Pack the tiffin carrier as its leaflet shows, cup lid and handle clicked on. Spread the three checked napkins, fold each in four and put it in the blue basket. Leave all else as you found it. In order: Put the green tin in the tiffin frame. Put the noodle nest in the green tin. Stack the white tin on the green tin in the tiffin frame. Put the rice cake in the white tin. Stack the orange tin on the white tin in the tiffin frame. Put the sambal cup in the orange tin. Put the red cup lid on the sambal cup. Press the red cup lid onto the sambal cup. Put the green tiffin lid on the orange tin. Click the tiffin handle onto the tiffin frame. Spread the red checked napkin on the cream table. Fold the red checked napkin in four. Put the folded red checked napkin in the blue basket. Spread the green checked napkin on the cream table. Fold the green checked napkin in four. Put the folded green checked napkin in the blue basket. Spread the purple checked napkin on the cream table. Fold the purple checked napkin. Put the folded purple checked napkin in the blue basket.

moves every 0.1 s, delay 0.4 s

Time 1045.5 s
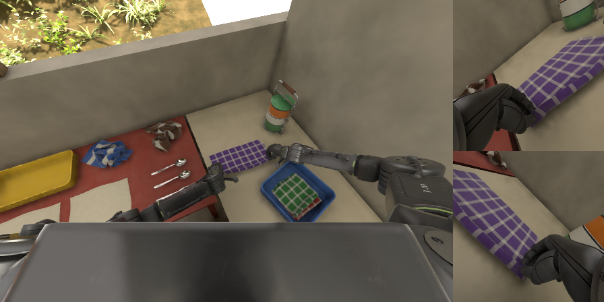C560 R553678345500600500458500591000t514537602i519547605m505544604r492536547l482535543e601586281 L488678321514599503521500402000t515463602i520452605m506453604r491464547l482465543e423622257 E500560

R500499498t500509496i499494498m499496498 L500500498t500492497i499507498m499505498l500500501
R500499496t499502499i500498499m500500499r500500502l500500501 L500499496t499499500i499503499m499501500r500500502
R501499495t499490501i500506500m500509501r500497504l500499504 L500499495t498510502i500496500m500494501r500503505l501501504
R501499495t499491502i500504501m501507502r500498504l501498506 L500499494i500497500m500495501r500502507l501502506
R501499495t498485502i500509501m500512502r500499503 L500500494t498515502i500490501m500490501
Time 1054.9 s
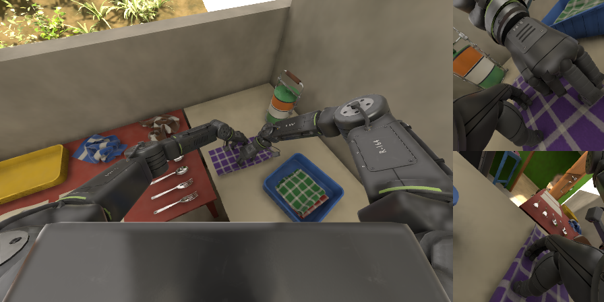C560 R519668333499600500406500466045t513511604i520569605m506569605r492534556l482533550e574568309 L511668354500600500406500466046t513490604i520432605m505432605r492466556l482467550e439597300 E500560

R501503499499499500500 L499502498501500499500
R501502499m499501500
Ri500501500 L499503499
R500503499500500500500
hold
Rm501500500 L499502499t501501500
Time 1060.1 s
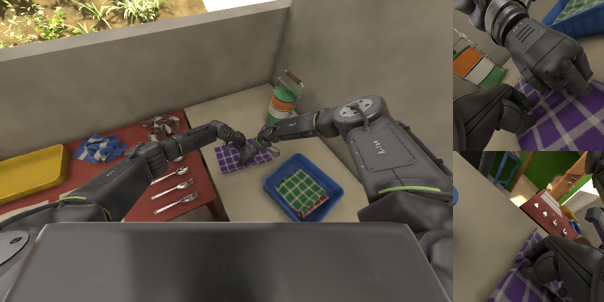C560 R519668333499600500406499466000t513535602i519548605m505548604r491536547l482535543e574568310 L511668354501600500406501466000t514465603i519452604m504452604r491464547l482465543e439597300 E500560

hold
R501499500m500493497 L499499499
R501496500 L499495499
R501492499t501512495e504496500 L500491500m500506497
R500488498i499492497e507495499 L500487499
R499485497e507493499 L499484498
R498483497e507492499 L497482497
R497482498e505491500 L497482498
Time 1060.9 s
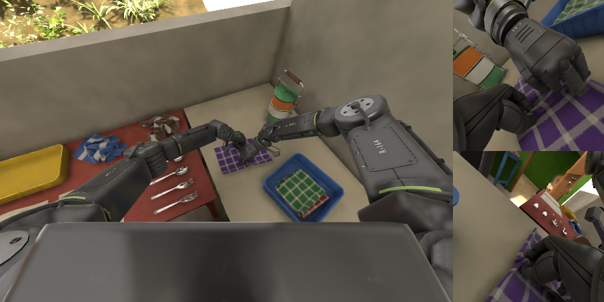C560 R519667332499600499406499466000t513535603i519549605m505548604r492536547l482535543e574567309 L511667354500600500406500466000t514465603i519452604m505453604r491464547l482465543e438597299 E500560

R497482498e505491500 L496482498
R497481498e507491499 L497481498
R497481498e505491500 L496481498
R496481498e507492498 L497481497
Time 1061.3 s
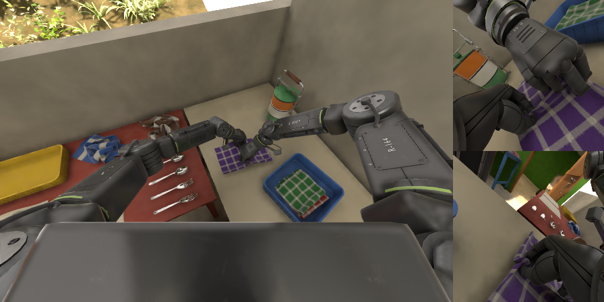C560 R519662332500600500406500466000t513535603i519548605m505548604r492536547l482535543e577564309 L510662354500600500406501466000t514465603i519452604m505453604r491464547l482465543e434595301 E500560

R497482498e505492499 L497482498
R498488498e502496500 L498487498
Re502498499
hold
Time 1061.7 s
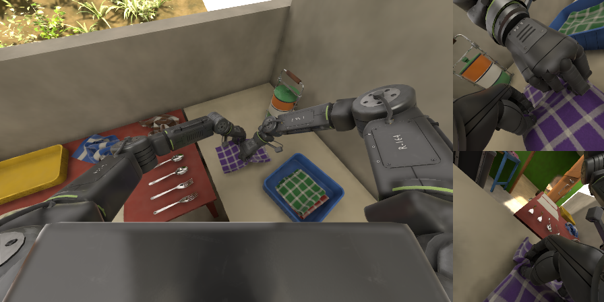C560 R518655332500600500406500466000t513535603i519548605m505548604r492536547l482535543e579560308 L509655353500600500406500466000t514465603i519452604m505453604r491464547l482465543e430593302 E500560

L499499499
R499499499
hold
hold
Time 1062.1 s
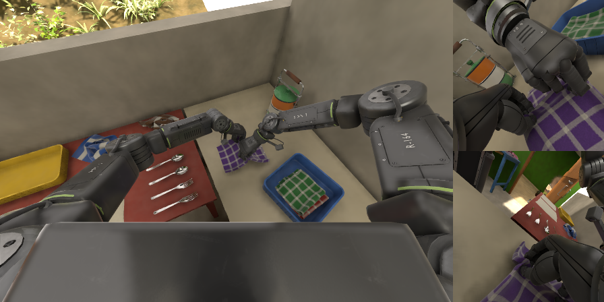C560 R517653332500600500406500466000t513535603i519548605m505548604r492536547l482535543e580559308 L509652353500600500406500466000t514465603i519452604m505453604r491464547l482465543e429592302 E500560

R497492498 L497493498
R495486497 L495486497
R493481496 L493481496
R492479496 L492479496
R491479496 L492479496
R491479496 L492479496
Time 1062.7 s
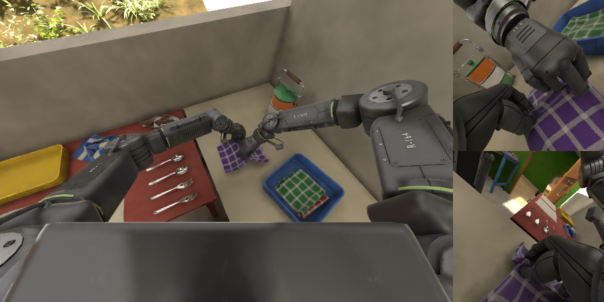C560 R516651331499600500406499466000t513535603i519548605m505548604r492536547l482535543e580557308 L508651353500600500406500466000t514465603i519452604m505453604r491464547l482465543e428591302 E500560

R492479496 L493479496
R492479496 L493479496
R492478496 L493479496
R491479496 L492479496
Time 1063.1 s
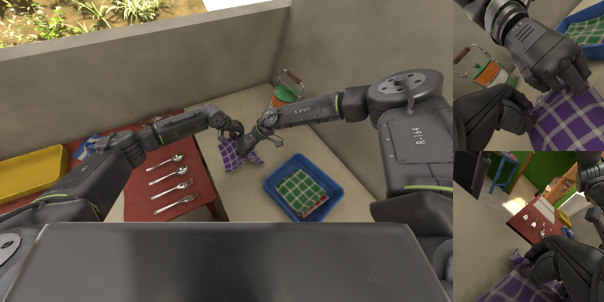C560 R514644331500600500406500466000t513535603i519548605m505548604r492536547l482535543e580552308 L506644352501600500406501466000t514465603i519452604m505453604r491464547l482465543e423589303 E500560

R490480496 L491480496500500499500
R489481495 L489481495
R488482494 L487482494
R487483494 L487483494
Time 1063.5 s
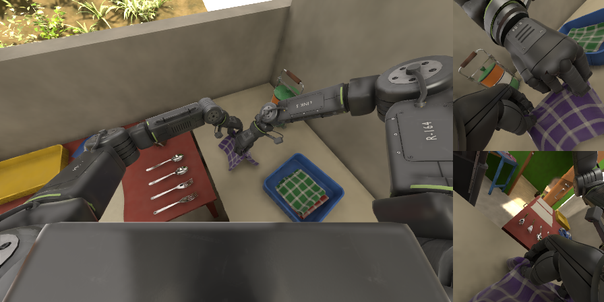C560 R511637330500600500406500466000t513535603i519548605m505548604r492536547l482535543e580546308 L503637351500600500406501466000t514465603i519452604m505453604r491464547l482465543e419587303 E500560

R487483494 L487483494
R487483494 L487483495
R487483494 L488482494
R488484494 L488484495
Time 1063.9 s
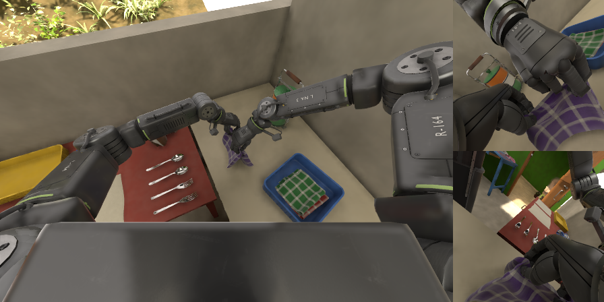C560 R508631328500600500406500466000t513535603i519548605m505548604r492536547l482535543e579542309 L500631349501600501406501466000t514465603i519452604m505453604r491464547l482465543e415584302 E500560

R492488495 L492488495e492492500
R496493497
hold
hold
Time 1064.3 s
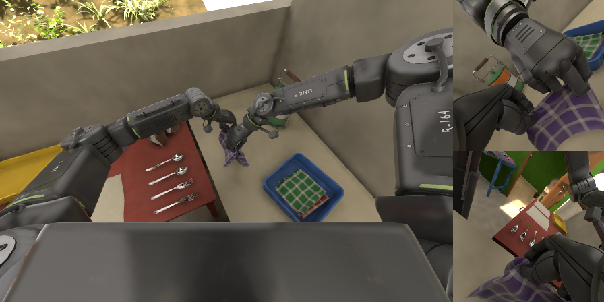C560 R503625327500600500406500466000t513535603i519548605m505548604r492536547l482535543e576537309 L496625348501600501406501466000t514465603i519452604m505453604r491464547l482465543e410582301 E500560

hold
hold
hold
hold
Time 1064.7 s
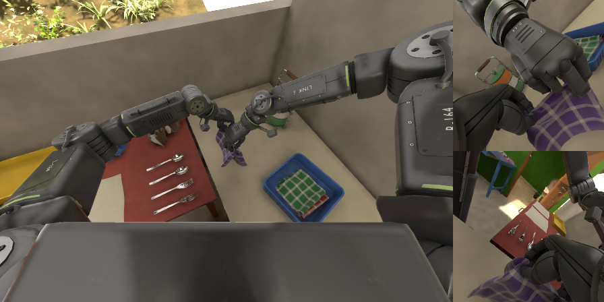C560 R502624326500600500406500466000t513535603i519548605m505548604r492536547l482535543e576536309 L494624348501600500406501466000t514465603i519452604m505453604r491464547l482465543e409581301 E500560

R501500498
hold
hold
hold
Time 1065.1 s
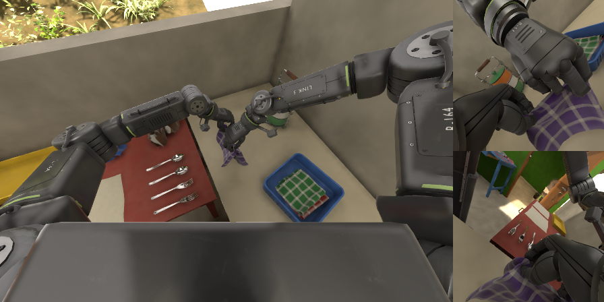C560 R502624326500600500406499466000t513535603i519548605m505548604r492536547l482535543e576536309 L494624347501600500406501466000t514465603i519452604m505453604r491464547l482465543e409581301 E500560

hold
hold
hold
hold
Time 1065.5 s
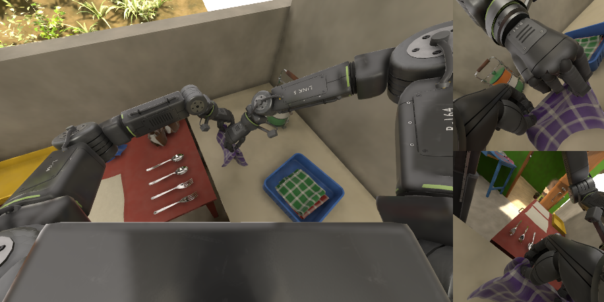C560 R502624326500600500406499466000t513535603i519548605m505548604r492536547l482535543e576536309 L494624347501600500406501466000t514465603i519452604m505453604r491464547l482465543e409581301 E500560

hold
hold
hold
hold
